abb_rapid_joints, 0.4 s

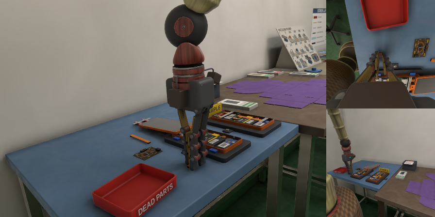R joints -58 15 29 104 0 32 -54, 291 425 819, 0 0 -100, 92 39 0, 10. Torso joints 145. Base. Camera -174 650 1088, 91 -32 -28, -35 -93 -8
MoveAbsJ [-58.5,14.5,28.8,104.4,-0.2,32.2,-54.5], vmax, fine, tool0;
g_MoveTo 9.7;
Set_torso [144.9];
Set_base [0.0,0.0,0.0];

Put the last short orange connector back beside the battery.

MoveAbsJ [-58.5,13.7,28.4,104.7,-0.2,33.2,-54.5], vmax, fine, tool0;
g_MoveTo 7.4;
Set_base [-0.1,0.1,0.0];
